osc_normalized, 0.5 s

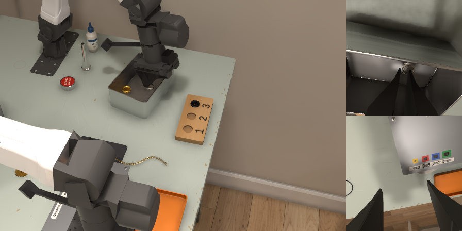R 399 -297 127, 2 5 -100, 1 100 5, 75. L 357 226 28, 18 -3 -98, 23 97 1, 13. Camera 630 -648 897, -15 66 -74, 97 25 3

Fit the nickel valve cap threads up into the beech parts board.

[0.000, 0.000, 0.000, 0.000, 0.000, 0.000, -1.00, 0.001, -0.006, -0.021, -0.016, -0.008, 0.000, 0.64]
